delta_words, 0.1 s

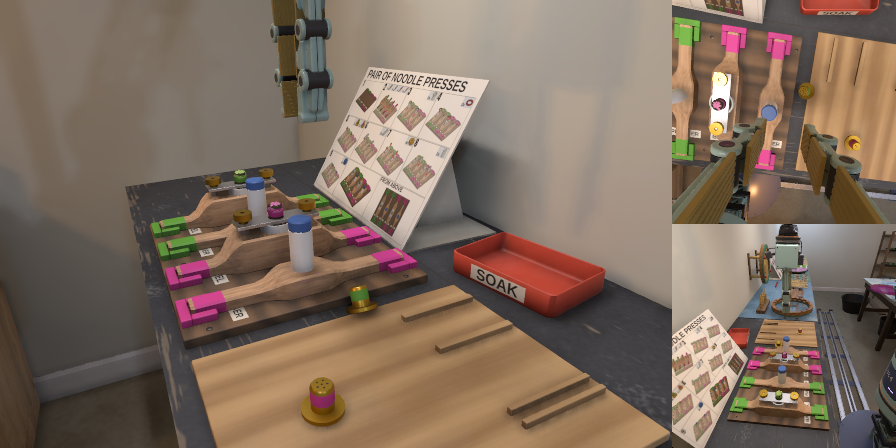R -40 69 570, 1 100 -2, 43 -2 -90, 45. Camera 329, -1 37 93, 100 3 0

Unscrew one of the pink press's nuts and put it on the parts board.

R left 25 down 7 away 46 tipaway 1 close 5
